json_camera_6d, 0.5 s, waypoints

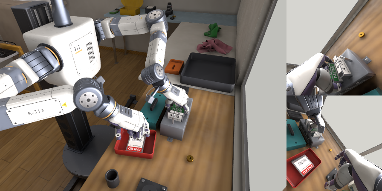R -33 131 607, 4 79 62, 99 -9 6, 54, tips 15 -1 125, 15 94 126, 6 44 74, -10 40 66, -21 39 59. L 152 67 830, 12 60 79, -93 -21 30, 42, tips 13 -9 124, 15 -88 126, 6 -45 62, -10 -43 56, -22 -42 51. Base. Camera 659, -3 -79 -62
{"right": {"position": [-0.033, 0.131, 0.607], "rotation": [-0.104, -0.609, 0.786, 0.994, -0.091, 0.060], "gripper": 0.054, "thumb": [0.015, -0.001, 0.125], "index": [0.015, 0.094, 0.126], "middle": [0.006, 0.044, 0.074], "ring": [-0.010, 0.040, 0.066], "little": [-0.021, 0.039, 0.059]}, "left": {"position": [0.152, 0.067, 0.830], "rotation": [-0.341, 0.772, -0.536, -0.933, -0.206, 0.296], "gripper": 0.042, "thumb": [0.013, -0.009, 0.124], "index": [0.015, -0.088, 0.126], "middle": [0.006, -0.045, 0.062], "ring": [-0.010, -0.043, 0.056], "little": [-0.022, -0.042, 0.051]}, "base": [0.000, 0.000, 0.000]}

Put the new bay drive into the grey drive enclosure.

{"right": {"position": [-0.032, 0.132, 0.607], "rotation": [-0.104, -0.610, 0.785, 0.994, -0.090, 0.061], "gripper": 0.054, "thumb": [0.015, -0.001, 0.125], "index": [0.015, 0.094, 0.126], "middle": [0.006, 0.044, 0.074], "ring": [-0.010, 0.040, 0.065], "little": [-0.021, 0.040, 0.060]}, "left": {"position": [0.153, 0.073, 0.837], "rotation": [-0.341, 0.774, -0.533, -0.933, -0.210, 0.292], "gripper": 0.028, "thumb": [0.016, -0.037, 0.120], "index": [0.017, -0.061, 0.123], "middle": [0.006, -0.045, 0.062], "ring": [-0.010, -0.043, 0.056], "little": [-0.022, -0.042, 0.051]}, "base": [0.000, 0.000, 0.000]}
